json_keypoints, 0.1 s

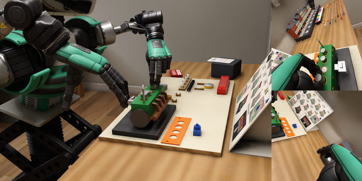R 459 -398 1028, 0 1 -100, 87 50 1, 96, tips 15 -12 123, 21 106 124, 4 106 125, -13 107 122, -28 104 102. L 452 16 945, -5 -6 -100, -51 86 -3, 13, tips 15 -33 124, 23 -61 126, 6 -60 125, -10 -43 56, -22 -42 51. Base. Camera 759 -907 1256, -35 87 -34, 93 36 -6
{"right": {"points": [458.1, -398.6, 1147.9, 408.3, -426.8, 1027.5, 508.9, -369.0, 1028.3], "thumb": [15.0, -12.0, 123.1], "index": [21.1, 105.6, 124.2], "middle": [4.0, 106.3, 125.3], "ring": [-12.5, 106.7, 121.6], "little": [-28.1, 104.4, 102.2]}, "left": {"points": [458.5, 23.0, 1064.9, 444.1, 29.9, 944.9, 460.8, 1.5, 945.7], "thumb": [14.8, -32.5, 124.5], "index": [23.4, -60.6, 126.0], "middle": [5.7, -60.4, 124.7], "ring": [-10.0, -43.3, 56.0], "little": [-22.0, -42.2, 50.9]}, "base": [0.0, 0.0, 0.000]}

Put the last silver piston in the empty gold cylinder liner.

{"right": {"points": [458.0, -398.8, 1147.8, 408.3, -426.9, 1027.4, 508.8, -369.1, 1028.3], "thumb": [14.9, -12.0, 123.1]}, "left": {"points": [459.0, 22.9, 1061.4, 447.9, 24.2, 941.5, 458.0, 7.0, 942.0], "thumb": [15.8, -46.5, 120.5], "index": [21.6, -50.4, 122.7], "middle": [5.7, -55.9, 123.2], "ring": [-10.1, -43.5, 55.8], "little": [-21.7, -42.3, 51.0]}, "base": [0.0, 0.1, 0.000]}
